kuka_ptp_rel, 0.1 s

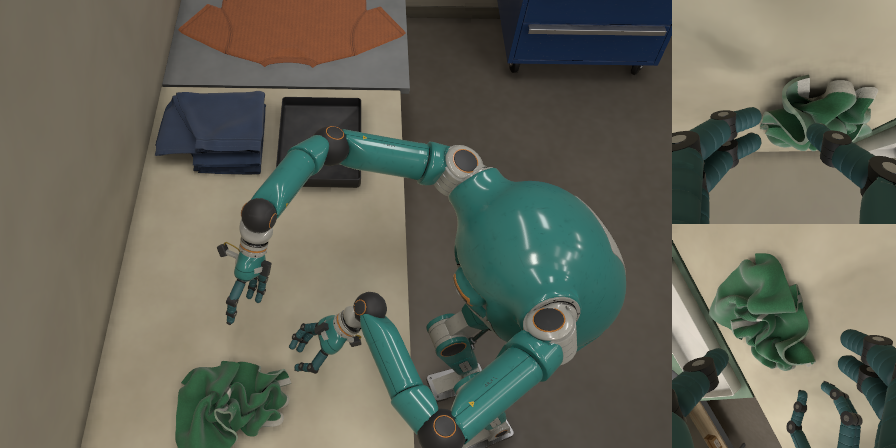R joints 131 53 -76 69 -78 75 1, 686 -72 196, 33 33 -89, -63 -63 -46, 89, tips 0 -54 145, 12 53 147, -12 52 147. L joints 110 51 -69 115 -132 85 164, 593 30 79, 68 -11 -73, 24 97 8, 36, tips 0 27 145, 12 -26 147, -12 -26 146. Torso joints 340. Base. Camera 763 767 1651, -19 -55 -81, -94 33 0

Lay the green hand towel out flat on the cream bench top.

R: PTP_REL {A1 0.02, A2 0.05, A3 0.01, A4 0.09, A5 -0.01, A6 0.00, A7 0.05}
R: GRIP(89.9)
L: PTP_REL {A1 0.01, A2 -0.20, A3 -0.06, A4 -0.17, A5 -0.11, A6 0.00, A7 0.03}
L: GRIP(36.0)
